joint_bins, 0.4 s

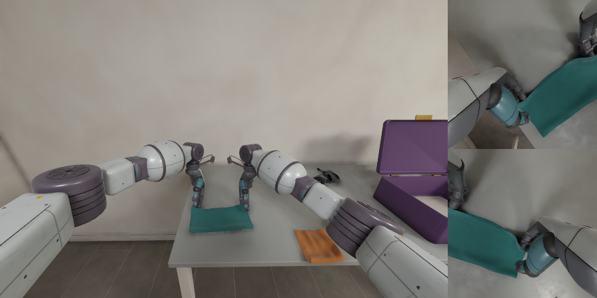R joints 99 18 -63 56 69 -104 37, 817 -98 842, -75 5 -66, 66 -4 -75, 33, tips 21 32 153, 30 85 155, 6 86 154. L joints 112 20 -94 52 95 -91 28, 830 131 843, -75 4 -66, -65 4 76, 34, tips 21 -31 153, 30 -85 154, 6 -87 154. Torso joints 406. Base. Head 0 24. Camera 235 0 1392, 91 0 -41, 0 -100 0

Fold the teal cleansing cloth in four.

131 126 128 123 121 138 125 87 128 128 128 128 128 128 127 128 129 129 125 130 123 121 137 124 82 128 128 128 128 128 128 127 129 128 128 128 128 128 128 128
